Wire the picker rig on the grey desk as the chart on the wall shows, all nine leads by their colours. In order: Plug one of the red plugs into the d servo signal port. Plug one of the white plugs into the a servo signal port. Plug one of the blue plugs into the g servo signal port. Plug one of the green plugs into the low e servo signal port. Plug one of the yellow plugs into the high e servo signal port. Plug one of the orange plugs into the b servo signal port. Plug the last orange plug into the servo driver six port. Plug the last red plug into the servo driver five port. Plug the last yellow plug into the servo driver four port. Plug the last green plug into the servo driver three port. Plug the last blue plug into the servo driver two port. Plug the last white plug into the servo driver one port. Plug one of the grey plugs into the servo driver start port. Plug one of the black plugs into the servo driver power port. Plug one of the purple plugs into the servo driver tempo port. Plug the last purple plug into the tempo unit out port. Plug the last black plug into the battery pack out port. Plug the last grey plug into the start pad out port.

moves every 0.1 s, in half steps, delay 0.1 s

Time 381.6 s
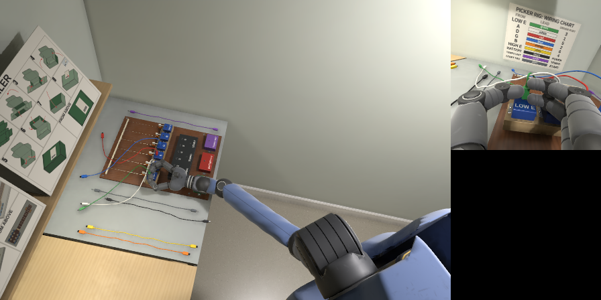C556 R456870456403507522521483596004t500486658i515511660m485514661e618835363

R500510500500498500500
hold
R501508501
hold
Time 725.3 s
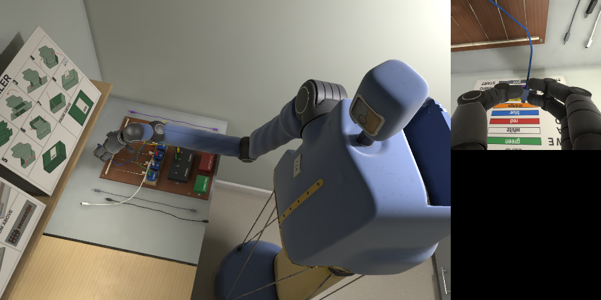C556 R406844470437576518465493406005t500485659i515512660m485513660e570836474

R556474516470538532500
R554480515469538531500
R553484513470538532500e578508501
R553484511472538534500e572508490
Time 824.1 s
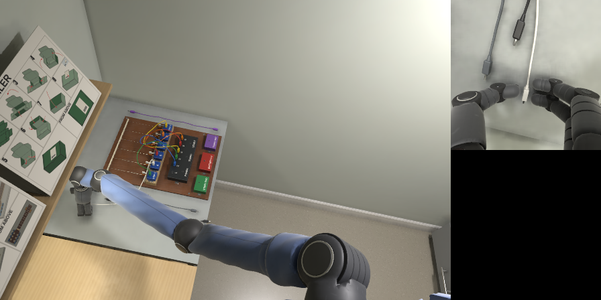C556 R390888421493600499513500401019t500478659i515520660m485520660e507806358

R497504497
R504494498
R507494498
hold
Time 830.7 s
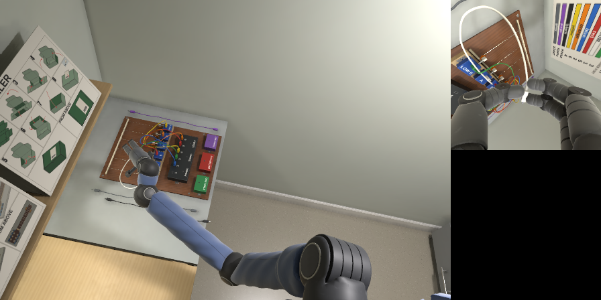C556 R446833460470565570445428543002t500486658i515511660m485511660e549836336

R547494502504548534500
R547496502506546535500
R548498501507544537500
R547500497507542539500
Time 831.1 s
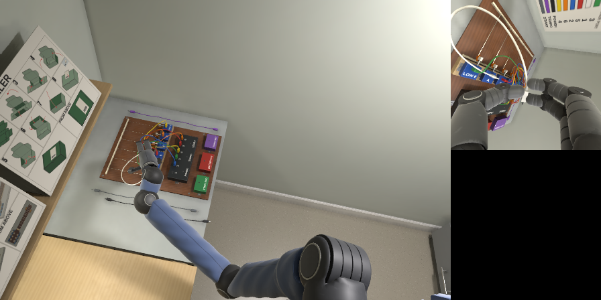C556 R456833461480556580482417553002t500486658i515511660m485511660e547837325

R545502495509540541500
R545504493509538544500
R545506493510536545500e517508453
R544510491512534546500e519508455
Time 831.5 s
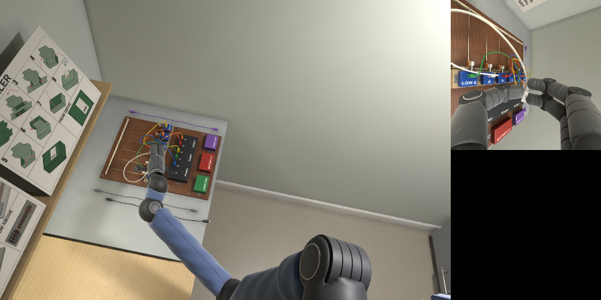C556 R466835461487547587524416548002t500486658i515511660m485511660e549839313

R542512493512532546500e519506455
R541516488512530546500e515504454
R538518489513530548500e510502457
R535524489513532548500e501500460
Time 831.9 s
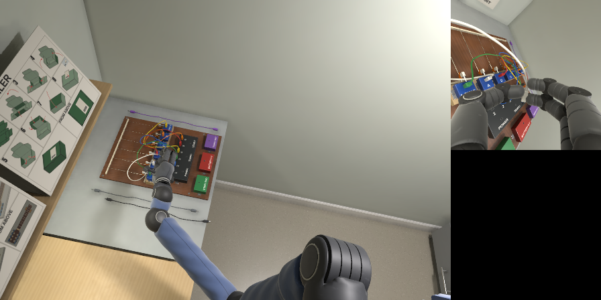C556 R475838459493536593561428532002t500486658i515511660m485511660e553840302

R534528490512532546500
R531534493513532545500
R524542492513532545500e494500500
R520552496513534545500e486498515
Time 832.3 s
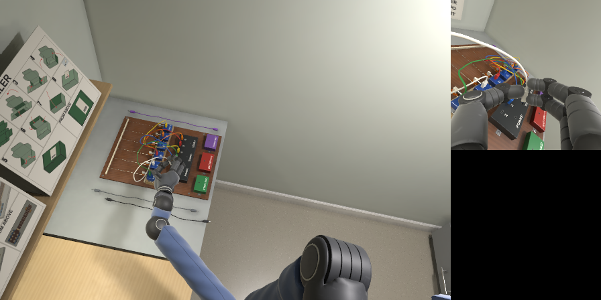C556 R480845458503528596585448512002t500486658i515511660m485511660e551840296

R516560501513534542500e459488509
R504564504513532539500e435478505
R499566507511530532500e431476515
R496558510508522524500
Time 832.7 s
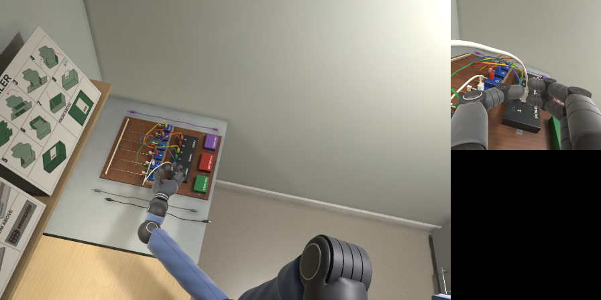C556 R483860460520521596597479484002t500486658i515511660m485511660e542837298

R495548512505516515500
R498530511502510510500
R500514506
R501504501499502501500
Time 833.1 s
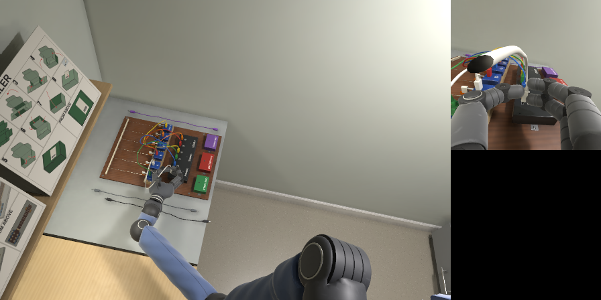C556 R482868462526520594596487476002t500486658i515511660m485511660e535834302

Rt500504498i500497499m500496499
hold
R503496497
hold
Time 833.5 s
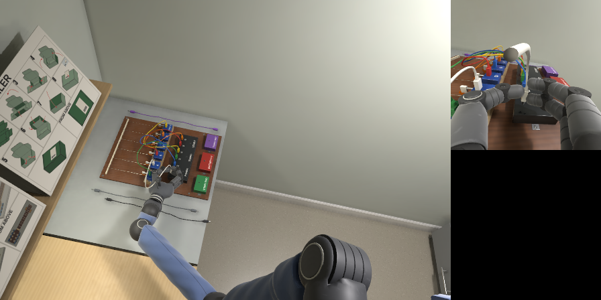C556 R482868462527521594596487476003t500486659i515511660m485511660e534834302

hold
hold
R503500503499502501500
R505502507496504502500
R506502508
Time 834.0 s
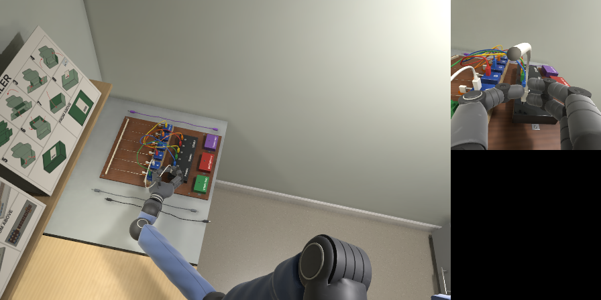C556 R482869463528522594596487475003t500486659i515511660m485511660e533833303

R505502507
R504502504
R503498503
hold
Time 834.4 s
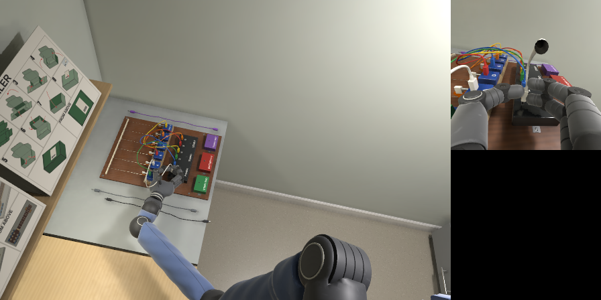C556 R483870465528523593596487474003t500486659i515511660m485511660e532833304

hold
hold
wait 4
R506500500500498500500t500506497i500496498m500495497
R506502503500496500500t500507496i500495497m500494497
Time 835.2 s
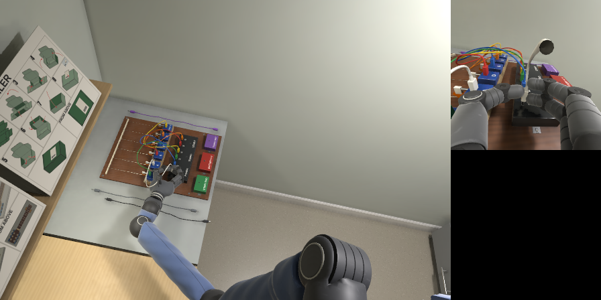C556 R483870465528523593596487475002t500486659i515511660m485511660e533833305

R506502503499496499500
R504502501
hold
R503500500
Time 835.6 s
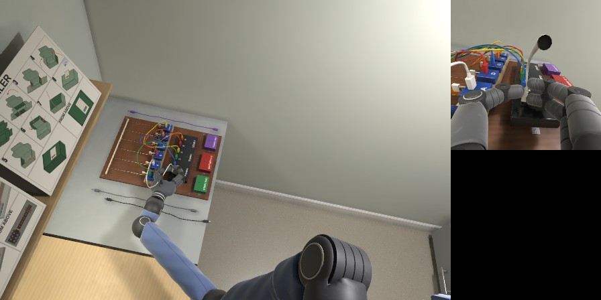C556 R483872466526523594596486477002t500486659i515511660m485511660e534834305

Rm500494497
R503498500500498500500
R503498500
R503500500500498500500
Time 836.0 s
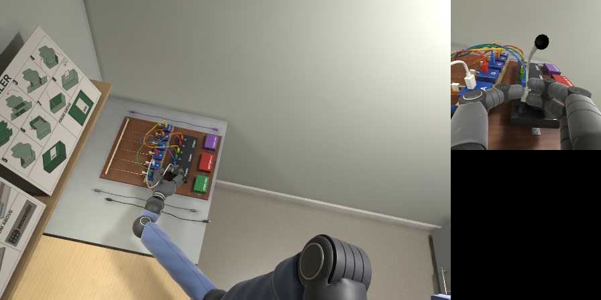C556 R483872466525523594596486477002t500486658i515511660m485511660e535834305

R501500499501500501500t500508496i500494497m500493497
R503500497501504501500t500509495m500492496
R503502497t500510494i500493496
R501504499501500499500
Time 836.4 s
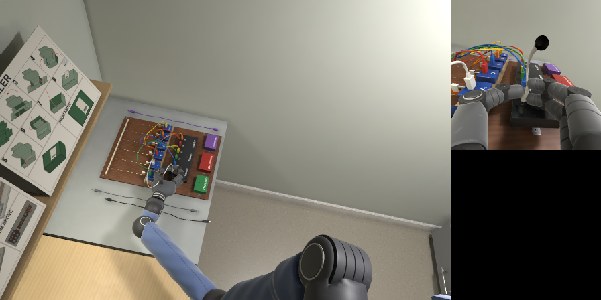C556 R483872466526523594596487476002t500486658i515511660m485511660e534834305

hold
R503504497500498500500
hold
hold
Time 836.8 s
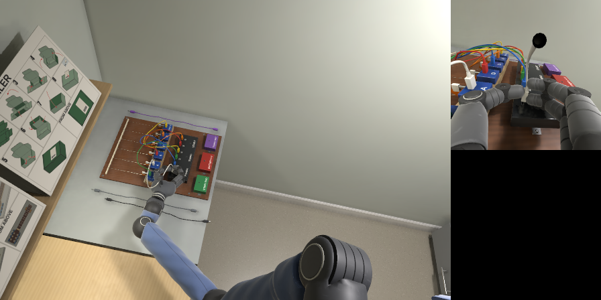C556 R483872466525523594597488477002t500487658i515511659m485511660e535834305

hold
R503504497500504500500t500514491i500489494m500488493
R503504497500506500500t500517490i500487493m500485492
R503506497500506500500t500517489
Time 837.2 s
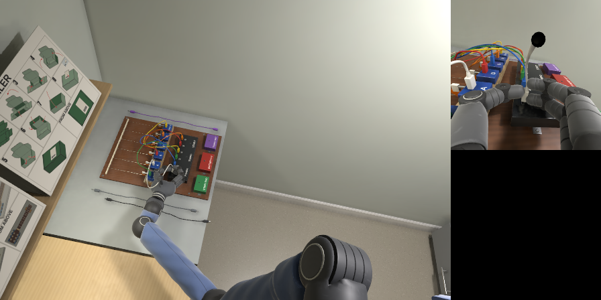C556 R483872466527523593596488475001t500487658i515510659m485511660e533833306

R503508497501506501500i500487493
R504510498501502501500t500517489m500484491
R506512497500496500500
R506512497499498501500
